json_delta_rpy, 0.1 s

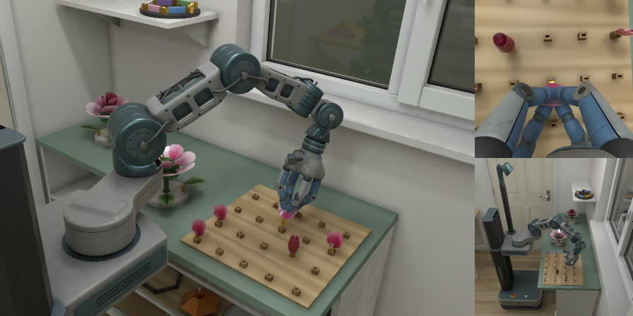R 527 -184 84, -36 11 -93, 71 68 -20, 3, tips 0 -9 157, 10 0 158, 0 13 157, -14 0 156. Base. Camera -416 -664 771, 73 51 -47, 59 -81 4

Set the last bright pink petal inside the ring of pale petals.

{"arm": {"position": {"x": -1.7, "y": 1.5, "z": 12.2}, "grip": 0.00}}
